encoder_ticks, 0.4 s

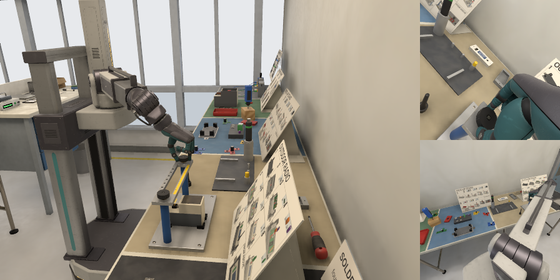R joints 55 91 181 35 -78 -71, 531 -503 167, -1 1 -100, 98 21 0, 11, tips 15 25 122, 15 67 123, 6 34 83, -8 31 75, -17 31 66. Torso joints 678. Base. Camera 771 -1476 587, -14 93 -34, 99 14 -3
2675,3081,181,2441,1164,1242,11,15,25,122,15,67,123,6,34,83,-8,31,75,-17,31,66,678,0,0,2048

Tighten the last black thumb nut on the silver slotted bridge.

2625,3083,118,2220,1397,1757,0,18,44,116,17,50,119,6,32,76,-8,29,69,-15,30,59,678,0,0,2048
